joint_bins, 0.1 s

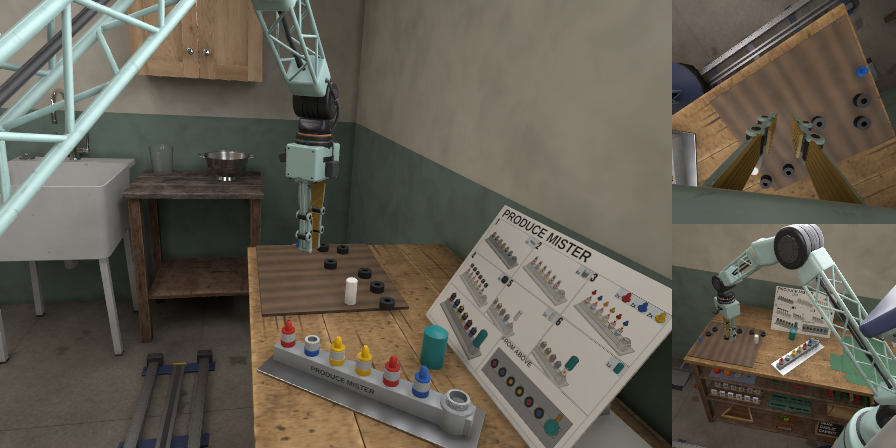R joints -25 47 83 -1 51 -81, 838 369 973, -1 -2 -100, 96 27 -2, 28. Torso joints 148. Base. Camera 114 -346 1374, 71 62 -33, 67 -74 6

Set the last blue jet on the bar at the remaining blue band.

126 134 115 128 135 130 41 128 128 128 128
